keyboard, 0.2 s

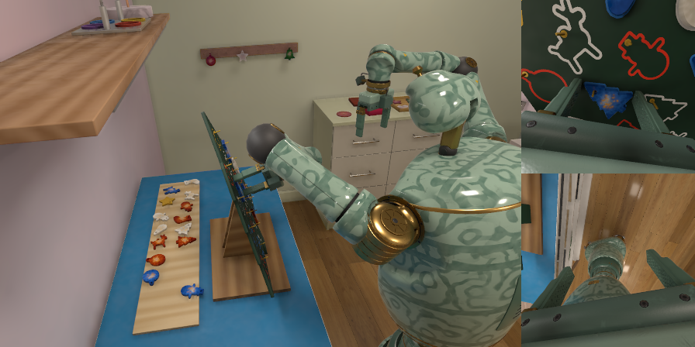R 335 462 1085, -2 100 -1, 80 2 59, 110. L -81 574 948, -94 30 -14, 21 87 45, 77. Base. Camera 862, -2 49 87, 100 4 0

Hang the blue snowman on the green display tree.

L> d9 r2 w2 z7
